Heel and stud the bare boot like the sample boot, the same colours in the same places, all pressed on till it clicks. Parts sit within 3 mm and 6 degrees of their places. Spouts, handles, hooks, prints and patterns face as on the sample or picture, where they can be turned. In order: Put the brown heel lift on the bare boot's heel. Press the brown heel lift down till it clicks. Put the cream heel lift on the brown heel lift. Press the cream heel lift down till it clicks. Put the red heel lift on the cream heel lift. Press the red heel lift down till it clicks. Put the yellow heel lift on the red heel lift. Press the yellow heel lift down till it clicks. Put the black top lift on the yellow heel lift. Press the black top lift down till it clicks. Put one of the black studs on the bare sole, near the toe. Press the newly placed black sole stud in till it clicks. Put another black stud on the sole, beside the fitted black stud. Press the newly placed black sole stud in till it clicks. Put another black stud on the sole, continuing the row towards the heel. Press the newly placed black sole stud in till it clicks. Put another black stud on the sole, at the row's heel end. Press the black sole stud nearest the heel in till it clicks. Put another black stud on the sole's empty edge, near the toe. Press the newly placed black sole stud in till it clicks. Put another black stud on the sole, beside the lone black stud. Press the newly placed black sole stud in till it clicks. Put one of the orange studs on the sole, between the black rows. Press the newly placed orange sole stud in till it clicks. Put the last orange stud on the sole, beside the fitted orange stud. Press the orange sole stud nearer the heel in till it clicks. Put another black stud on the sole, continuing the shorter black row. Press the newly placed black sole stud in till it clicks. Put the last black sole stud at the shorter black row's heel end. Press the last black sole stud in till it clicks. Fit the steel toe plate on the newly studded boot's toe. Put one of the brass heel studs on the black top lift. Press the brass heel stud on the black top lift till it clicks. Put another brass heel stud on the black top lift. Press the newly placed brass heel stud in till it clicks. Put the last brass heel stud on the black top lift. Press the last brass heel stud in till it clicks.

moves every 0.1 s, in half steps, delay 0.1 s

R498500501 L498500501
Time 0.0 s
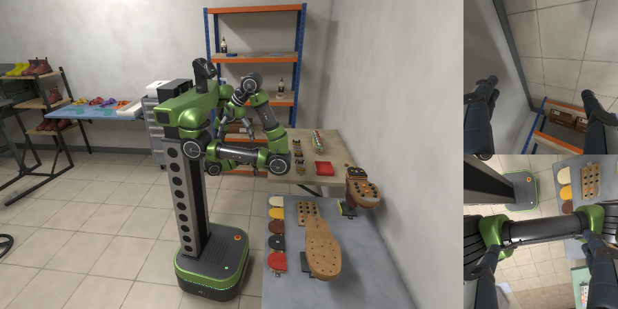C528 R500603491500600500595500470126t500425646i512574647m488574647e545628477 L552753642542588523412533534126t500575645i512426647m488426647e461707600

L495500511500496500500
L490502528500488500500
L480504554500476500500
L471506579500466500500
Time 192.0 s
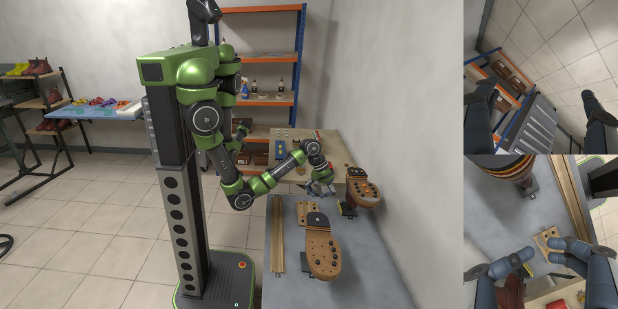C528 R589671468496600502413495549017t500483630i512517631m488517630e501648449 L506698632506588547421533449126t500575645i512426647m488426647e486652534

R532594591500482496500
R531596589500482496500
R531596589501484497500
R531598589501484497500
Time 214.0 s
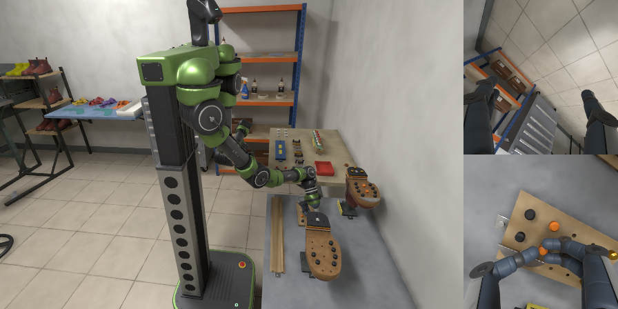C528 R593724493500600500462500592004t500489629i512510630m488511630e518637467 L506698632506588547421533449126t500575645i512426647m488426647e486652534

R495506504
R498508501t500501500i500499500m500499500
Rt500499500i500501500m500501500
hold
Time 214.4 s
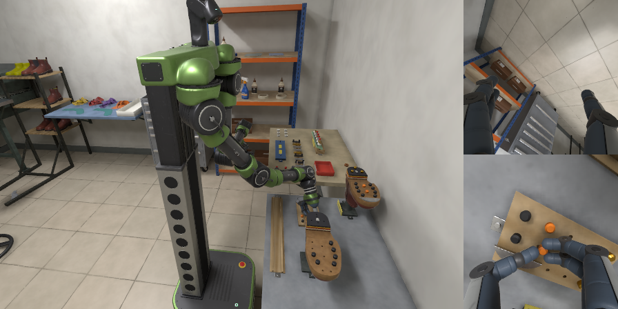C528 R593725494500600500462500592005t500489629i512510630m488511630e518636468 L506698632506588547421533449126t500575645i512426647m488426647e486652534

R497502499
Rt500502500i500499500m500499500
Ri500498500
Rm500498500
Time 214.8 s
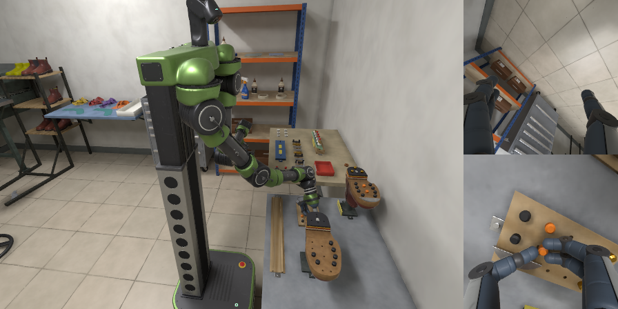C528 R593725494500600500462500592006t500488629i512511630m488512630e518636468 L506698632506588547421533449126t500575645i512426647m488426647e486652534

hold
Rt500501499
hold
hold
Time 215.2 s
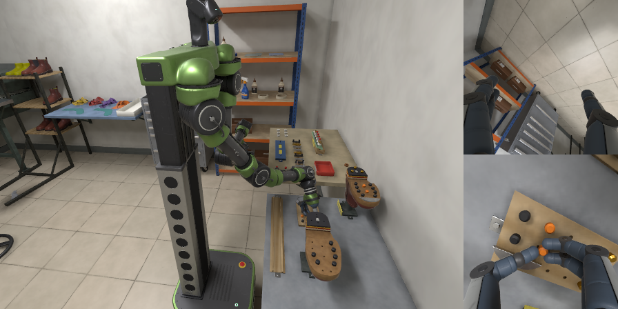C528 R593725494500600500462500592005t500489629i512510630m488511630e518636468 L506698632506588547421533449126t500575645i512426647m488426647e486652534

R496482497t500502499
R495462494
R487432482
R476410467
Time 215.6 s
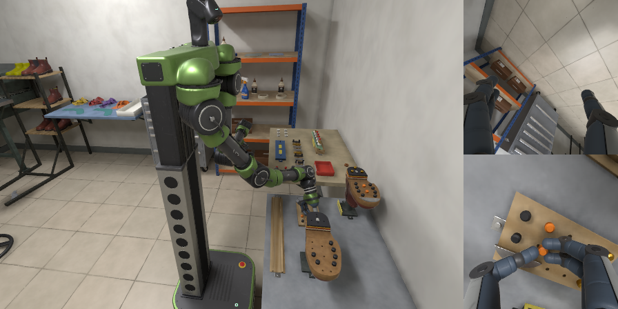C528 R593722494500600500462500592005t500489629i512510631m488511631e515639466 L506698632506588547421533449126t500575645i512426647m488426647e486652534

R464392453
R457382443
R453378438
R452376436
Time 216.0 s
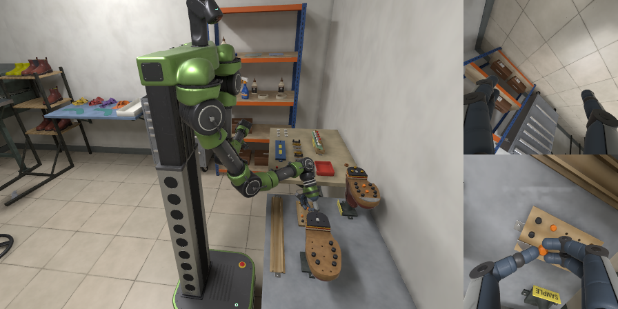C528 R587704487501600501462500592005t500489629i512510631m488511631e505646458 L506698632506588547421533449126t500575645i512426647m488426647e486652534

R451376435
R451376435
R452378432499500498500
R452380427497500495500
